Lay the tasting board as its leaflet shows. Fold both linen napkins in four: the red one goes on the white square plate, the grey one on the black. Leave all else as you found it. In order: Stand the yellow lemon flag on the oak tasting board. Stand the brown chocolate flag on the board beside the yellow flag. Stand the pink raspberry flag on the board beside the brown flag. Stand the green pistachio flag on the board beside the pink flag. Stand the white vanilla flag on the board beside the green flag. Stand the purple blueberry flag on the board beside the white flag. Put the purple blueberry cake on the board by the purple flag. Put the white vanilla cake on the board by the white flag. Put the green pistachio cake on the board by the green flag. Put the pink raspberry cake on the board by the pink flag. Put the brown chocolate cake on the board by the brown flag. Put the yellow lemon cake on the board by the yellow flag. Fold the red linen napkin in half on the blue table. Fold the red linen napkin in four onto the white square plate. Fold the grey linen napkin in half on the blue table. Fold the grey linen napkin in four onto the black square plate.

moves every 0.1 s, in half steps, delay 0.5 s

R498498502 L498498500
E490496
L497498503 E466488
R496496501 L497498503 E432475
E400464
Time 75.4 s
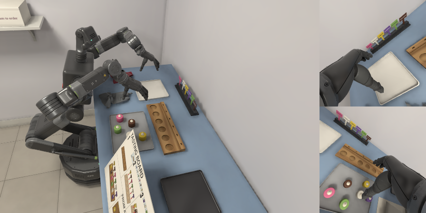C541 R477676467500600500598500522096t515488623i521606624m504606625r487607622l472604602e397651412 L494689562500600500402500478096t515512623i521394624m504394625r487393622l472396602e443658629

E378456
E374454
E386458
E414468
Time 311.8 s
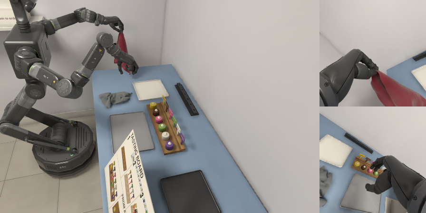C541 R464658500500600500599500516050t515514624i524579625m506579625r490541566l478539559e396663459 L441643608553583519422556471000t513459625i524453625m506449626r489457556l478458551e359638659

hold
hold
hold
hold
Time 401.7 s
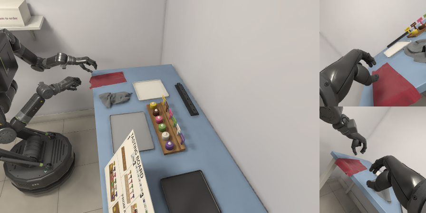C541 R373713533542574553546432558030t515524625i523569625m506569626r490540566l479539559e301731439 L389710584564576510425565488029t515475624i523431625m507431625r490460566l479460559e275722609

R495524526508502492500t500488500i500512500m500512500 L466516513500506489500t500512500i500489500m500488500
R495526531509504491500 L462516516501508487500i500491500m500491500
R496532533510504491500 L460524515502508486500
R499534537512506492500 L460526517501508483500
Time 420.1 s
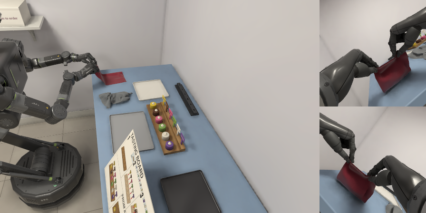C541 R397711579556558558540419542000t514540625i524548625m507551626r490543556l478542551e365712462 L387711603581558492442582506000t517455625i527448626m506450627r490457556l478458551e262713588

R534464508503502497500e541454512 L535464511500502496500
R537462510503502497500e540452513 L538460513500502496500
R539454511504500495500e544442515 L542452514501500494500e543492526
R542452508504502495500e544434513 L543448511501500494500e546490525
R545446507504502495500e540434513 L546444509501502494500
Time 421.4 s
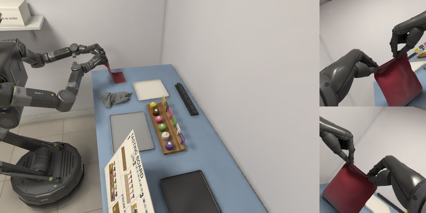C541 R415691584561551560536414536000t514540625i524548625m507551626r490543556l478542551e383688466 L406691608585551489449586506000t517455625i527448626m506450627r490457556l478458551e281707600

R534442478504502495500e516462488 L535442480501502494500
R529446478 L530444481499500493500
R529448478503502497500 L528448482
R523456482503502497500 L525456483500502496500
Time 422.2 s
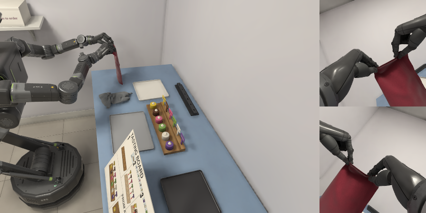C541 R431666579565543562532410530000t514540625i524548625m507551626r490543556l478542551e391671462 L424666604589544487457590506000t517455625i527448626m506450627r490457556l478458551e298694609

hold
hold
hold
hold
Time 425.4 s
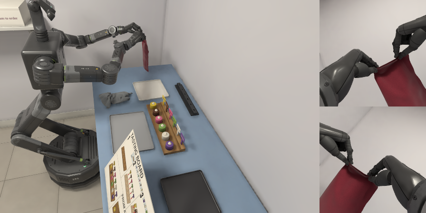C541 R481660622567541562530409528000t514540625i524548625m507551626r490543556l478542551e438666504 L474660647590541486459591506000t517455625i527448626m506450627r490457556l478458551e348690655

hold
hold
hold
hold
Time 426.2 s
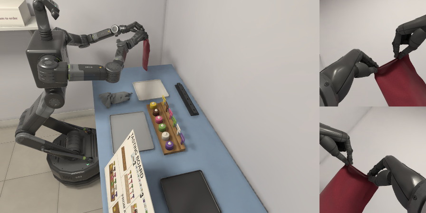C541 R484659624567541562530409527000t514540625i524548625m507551626r490543556l478542551e441666508 L477659650590541486460591506000t517455625i527448626m506450627r490457556l478458551e352691658

hold
hold
hold
hold
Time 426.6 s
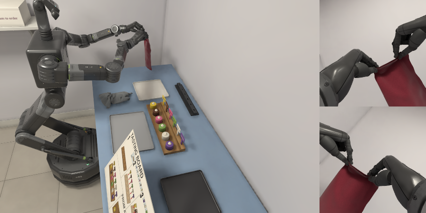C541 R484659624567541562530409527000t514540625i524548625m507551626r490543556l478542551e441666508 L477659649590541486460591506000t517455625i527448626m506450627r490457556l478458551e352690658

hold
hold
hold
hold
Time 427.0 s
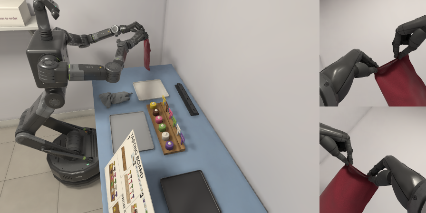C541 R484659625567541562530409528000t514540625i524548625m507551626r490543556l478542551e441666508 L477659650590541486460591506000t517455625i527448626m506450627r490457556l478458551e352690658

hold
hold
Le495488507
Le488470517
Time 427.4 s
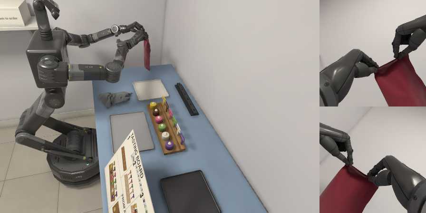C541 R484659625567541562530409528000t514540625i524548625m507551626r490543556l478542551e441666508 L477659650590541486460591507000t517455625i527448626m506450627r490457556l478458551e352690658

Le486460522
Le490466517
Le493476512
R498496495 Le495484507
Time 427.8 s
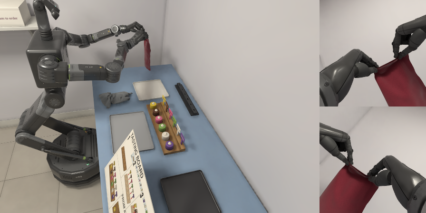C541 R484659625567541562530409528000t514540625i524548625m507551626r490543556l478542551e441666508 L477659650590541486460591507000t517455625i527448626m506450627r490457556l478458551e352690658

hold
Le498490504
hold
hold
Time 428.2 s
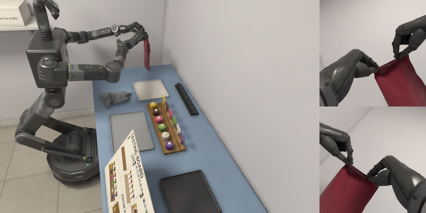C541 R484659625567541562530409528000t514540625i524548625m507551626r490543556l478542551e441667508 L477659650590541486460591506000t517455625i527448626m506450627r490457556l478458551e350683662

Le499494502
hold
hold
hold
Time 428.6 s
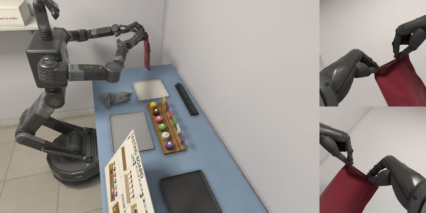C541 R484659624567541562530409528000t514540625i524548625m507551626r490543556l478542551e441666508 L477659649590541486460591506000t517455625i527448626m506450627r490457556l478458551e349680664

hold
hold
hold
hold
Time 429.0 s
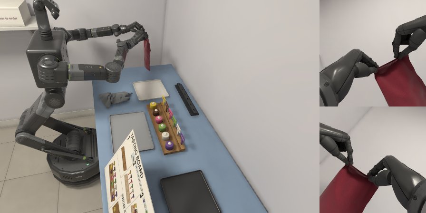C541 R484659624567541562530409528000t514540625i524548625m507551626r490543556l478542551e441666508 L477659649590541486460591506000t517455625i527448626m506450627r490457556l478458551e349678664

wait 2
R510496472503494499500 L509496469501500503500
R522498444503488497500 L521494442500500504500
R532498427506486496500 L529492425502500505500
R530498428506484496500 L528496427502500505500
R528498431506484496500 L524496432502500505500
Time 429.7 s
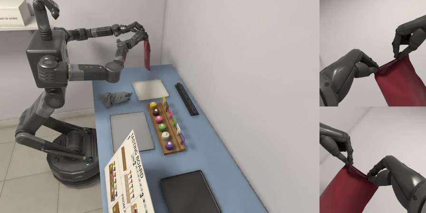C541 R484659624567541562530409528000t514540625i524548625m507551626r490543556l478542551e441666508 L477659649590541486460591506000t517455625i527448626m506450627r490457556l478458551e349678664

R526498435504486495500 L524496436499500506500
R526500435504486495500 L525494434499500506500
R527498433506484496500 L525496433501500507500
R528498431506484496500 L526496431502500505500
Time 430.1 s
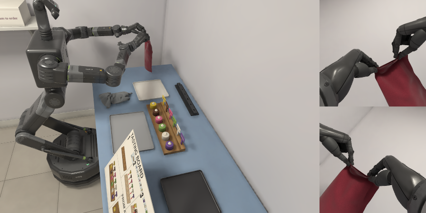C541 R488659616564538567527408527000t514540625i524548625m507551626r490543556l478542551e444668498 L481659641589543487457590507000t517455625i527448626m506450627r490457556l478458551e353673665

R526496435506486496500m497481489 L525496434502500505500e546474485
R523498449503488497500 L519496447
R513496466503490497500 L512496464501500503500
R508496473503492497500 L508498473500500504500
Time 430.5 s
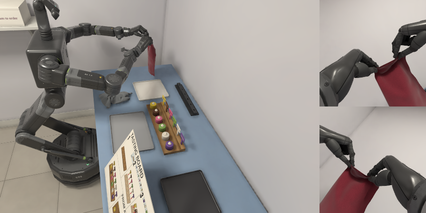C541 R494659603557534575521406527000t514540625i524548625m507551626r490543556l478542551e445672484 L486659627587547487454588507000t517455625i527448626m506450627r490457556l478458551e361666664

R506494476501494498500e457588542 L508496473
R515500465501494498500e448588558 L511496465501500503500
R521500448503492497500e454568550 L519498452500500504500
R523498438503490499500e478532514 L521494443502502505500
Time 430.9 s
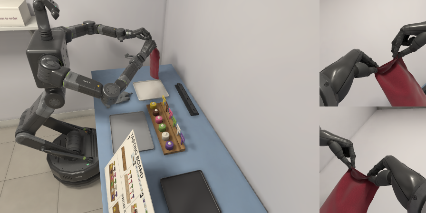C541 R499659591550530581517405525000t514540625i524548625m507551626r490543556l478542551e442681475 L492659615586550487450587508000t517455625i527448626m506450627r490457556l478458551e370662662

R514492449491492505500e516480459 L512496448502502510500
R505492465479498508500e539440421 L503496464502500510500
R498490471473500512500e543418412 L498494471501502512500
R497492472472500514500 L497496472503502512500
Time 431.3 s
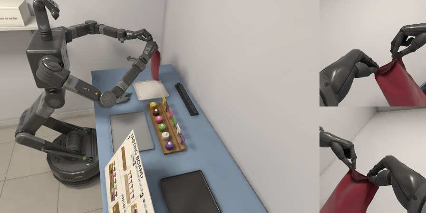C541 R502659586546530584514404526000t514540625i524548625m507551626r490543556l478542551e434697482 L494659609584552487448585508000t517455625i527448626m506450627r490457556l478458551e375660660

R499492473472500514500m497481488 L499496473503502512500
R499494473472500514500 L501498474501502512500
R501494474472500514500 L501498474501502512500
R501494474474500515500e511462490 L499496473503500512500
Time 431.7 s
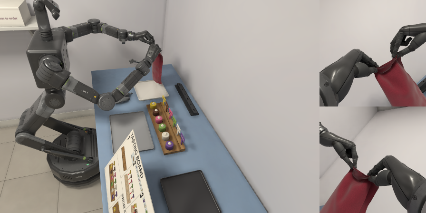C541 R505659576541536584516407532000t514540625i524548625m507551626r490543556l478542551e435696476 L497659599581557487444582509000t517455625i527448626m506450627r490457556l478458551e381655656

R499494473472500514500 L499496473503500512500
R491494472475502511500 L490496474501502512500
R472500470486506507500 L470500474501502507500e496476500
R452502470495508502500 L452502475502502505500
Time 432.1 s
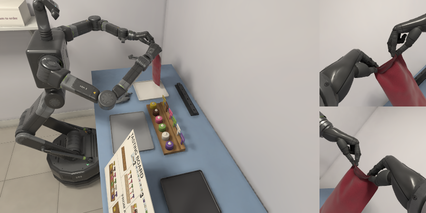C541 R505659571537555575524417550000t514540625i524548625m507551626r490543556l478542551e441681464 L497659594576564487437577511000t517455625i527448626m506450627r490457556l478458551e384649654

R441504470497510501500 L441504474
R443504471498510499500 L443504475501500503500
R445506471499510502500 L445504476501500503500
R445506471499510502500 L446506474500502504500
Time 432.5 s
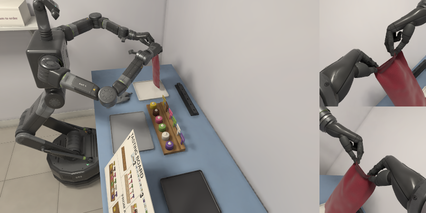C541 R505659565531572563532430564000t514541625i524548625m507551626r490543556l478542551e442674461 L497659588570571487431571513000t517455625i527447626m506450627r490457556l478458551e387643651

R443504471497510501500 L445506476500502504500
R443506471497510501500 L443504475e488490508
R443506471497510501500 L442504477501502503500e488488508
R452504475498508499500 L451502483e492496503
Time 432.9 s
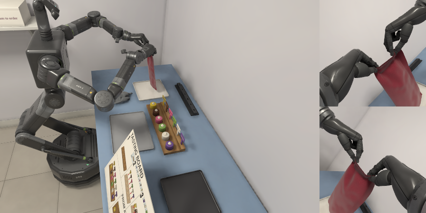C541 R495660559535574558538432563000t514541625i524549625m507551626r490543556l478542551e439675452 L486660583568572487429569514000t517455625i527447626m506450627r490457556l478458551e385641653

R472502485500506500500 L471502492501500503500
hold
hold
hold
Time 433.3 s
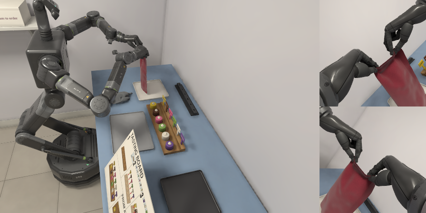C541 R484662553538574555543433561000t514541625i524549625m507551626r490543556l478542551e435679445 L475662577566574487427567515000t517455625i527447626m506450627r490457556l478458551e383641654

R496498498498498499500
hold
hold
hold
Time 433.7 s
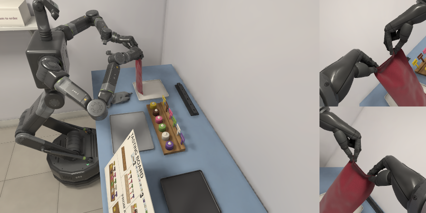C541 R478662550541574553546433558000t514541625i524549625m507551626r490543556l478542551e433681443 L469662574565575487427566516000t517455625i527447626m506450627r490457556l478458551e382640654

hold
hold
hold
hold
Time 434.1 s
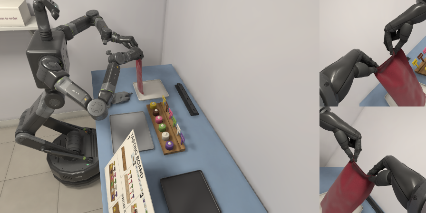C541 R478662550541575553546433559000t514541625i524549625m507551626r490543556l478542551e433681443 L469663574565575487426566516000t517455625i527447626m506450627r490457556l478458551e382640654

hold
hold
hold
R506510501 L506508507
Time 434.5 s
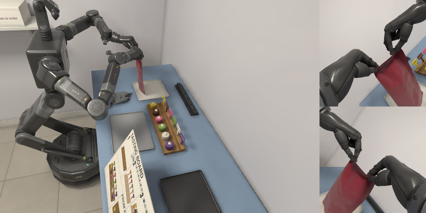C541 R478663550541575553546434559000t514541625i524549625m507551626r490543556l478542551e433681443 L469663574565575487426566516000t517455625i527447626m506450627r490457556l478458551e382640654

R515520505497500501500 L515518511
R523528508497502501500e499504506 L520528513499500502500
R525530509497502501500 L524530515
R527536508 L527534514500498500500
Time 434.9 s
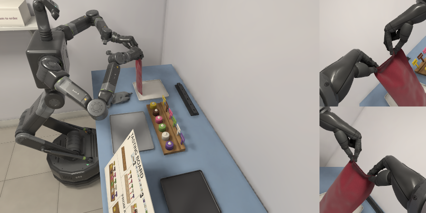C541 R478662550541575553546434559000t514541625i524549625m507551626r490543556l478542551e433681443 L469663574565575487426566516000t517455625i527447626m506450627r490457556l478458551e382640654

R531540509497502501500 L528538515
R535542511 L534538517
R536540512 L538540519500500500500
R540544513498502499500 L539542520e513522490
